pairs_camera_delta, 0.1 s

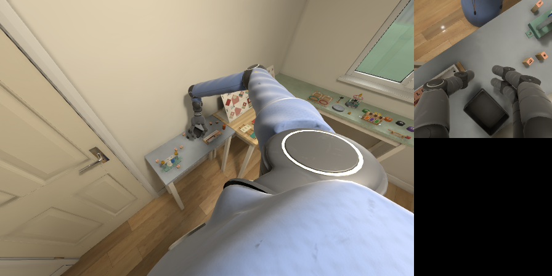R -70 -20 1137, 0 87 49, -100 5 -8, 36, tips 0 -30 177, 15 28 178, -15 28 178. Base. Head -43 49. Camera 936, 0 -65 -76

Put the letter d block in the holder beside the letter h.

position x=-11 y=+5 z=-3 rotation rx=-2.1 ry=+5.3 rz=+7.2 thumb thumb_x=+0 thumb_y=+0 thumb_z=+0 index index_x=+0 index_y=+0 index_z=+0 middle middle_x=+0 middle_y=+0 middle_z=+0 | head pan=+0.1 tilt=+0.0
